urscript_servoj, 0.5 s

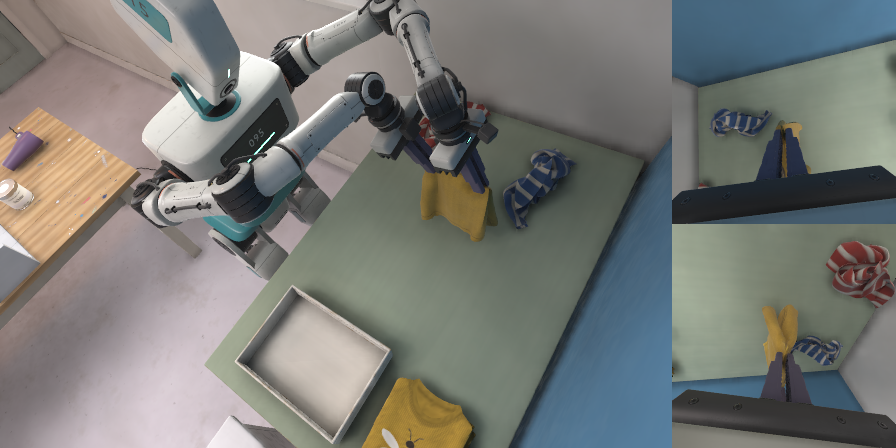R joints 116 -11 -95 73 -88 74 -90, 494 183 250, 44 20 -88, 2 97 23, 7. L joints 119 26 -109 78 96 -82 -134, 611 183 250, 35 11 -93, -1 -99 -13, 8. Torso joints 300. Base. Camera 770 -321 1004, -43 30 -85, 80 57 -20
servoj([2.0195, -0.1886, -1.6532, 1.2679, -1.5398, 1.2901, -1.5717]) # right
rq_move(241) # right
servoj([2.0760, 0.4592, -1.9018, 1.3553, 1.6829, -1.4278, -2.3333]) # left
rq_move(240) # left
set_torso([0.300])
set_base([0.000, 0.000, 0.0000])

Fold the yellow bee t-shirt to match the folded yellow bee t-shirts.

servoj([1.9565, -0.2037, -1.6789, 1.2182, -1.6622, 1.1006, -1.4902]) # right
rq_move(239) # right
servoj([2.0709, 0.4408, -1.9801, 1.2975, 1.5770, -1.3800, -2.3960]) # left
rq_move(239) # left
set_base([0.000, 0.000, 0.0002])
